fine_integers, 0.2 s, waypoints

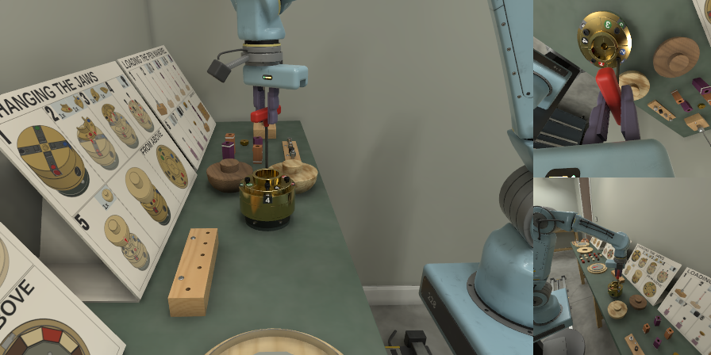R 484 -172 188, 0 0 -100, 82 -57 0, 15. Camera 493 474 350, -2 -92 -40, -100 3 -1
48395,-17171,18796,-27799,-14565,-47,1457

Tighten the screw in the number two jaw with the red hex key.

48207,-17405,18695,-30229,-8730,25,0
